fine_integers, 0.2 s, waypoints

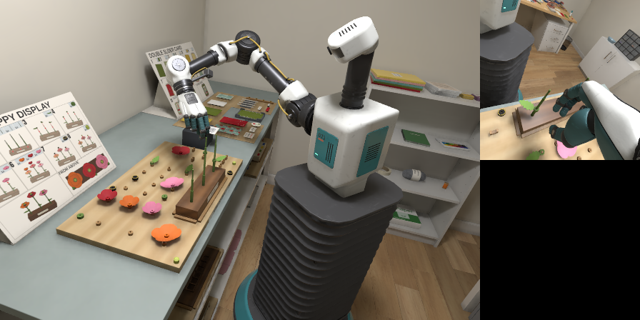R 387 -294 196, -15 5 -99, 3 100 5, 22, tips 15 28 124, 24 65 125, 6 65 126, -10 40 66, -21 39 59. Base. Camera 781 533 618, -49 -72 -49, -85 51 11
38651,-29399,19586,-335,-29872,-792,2211,1463,2814,12448,2388,6510,12518,596,6538,12552,-991,4026,6572,-2105,3925,5938,0,0,0

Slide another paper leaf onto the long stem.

40478,-30331,14192,2489,-30662,-455,2165,1483,2842,12452,2387,6518,12517,592,6512,12548,-996,4020,6542,-2157,3904,5943,-1,2,0
